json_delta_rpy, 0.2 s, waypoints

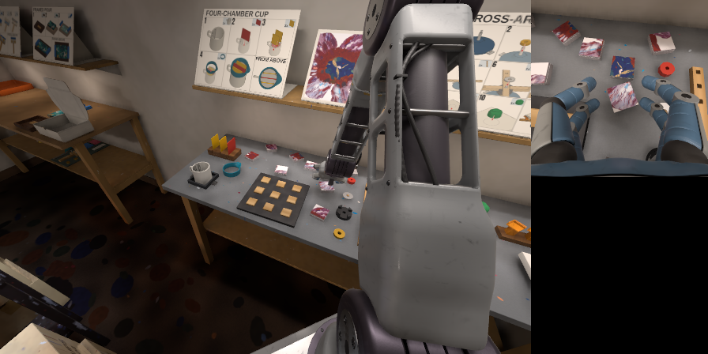R 803 -309 82, 57 -38 -73, -57 -82 -1, 63, tips 18 -40 147, 18 39 146, -18 39 147, -18 -40 147. Base. Head -20 40. Camera 275 161 625, 72 -26 -64, -35 -94 0

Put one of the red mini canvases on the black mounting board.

{"arm": {"position": {"x": 8.4, "y": -8.7, "z": -5.9}, "rotation": {"roll": -0.4, "pitch": 0.5, "yaw": 9.5}, "thumb": {"thumb_x": 0.0, "thumb_y": -0.2, "thumb_z": 0.0}, "index": {"index_x": 0.0, "index_y": 0.3, "index_z": 0.0}, "middle": {"middle_x": 0.0, "middle_y": -0.4, "middle_z": 0.0}, "ring": {"ring_x": 0.0, "ring_y": -0.3, "ring_z": 0.0}}, "base": {"forward": -0.1, "left": 0.0, "turn_left": 0.0}}
